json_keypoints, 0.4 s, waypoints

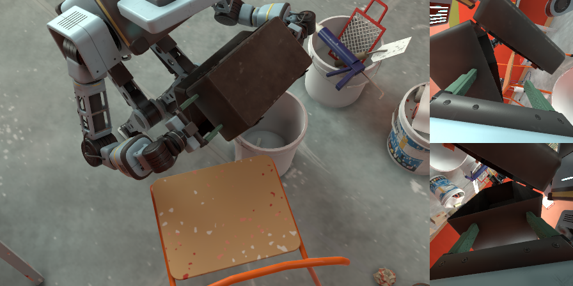R 477 -108 737, -9 99 -11, -85 -2 52, 104. L 414 298 601, 15 -99 8, 0 -9 -100, 103. Camera 1070 -650 1975, -35 34 -87, 71 71 -1
{"right": {"points": [487.4, -226.7, 750.9, 529.5, -106.8, 704.8, 423.5, -109.1, 769.7]}, "left": {"points": [396.5, 415.9, 591.0, 414.3, 292.4, 540.0, 414.1, 302.8, 662.2]}}

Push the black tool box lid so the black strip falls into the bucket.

{"right": {"points": [502.1, -211.0, 752.0, 538.2, -91.2, 701.2, 440.3, -93.6, 777.3]}, "left": {"points": [399.4, 397.2, 619.1, 392.9, 276.9, 557.6, 429.7, 278.7, 676.7]}}
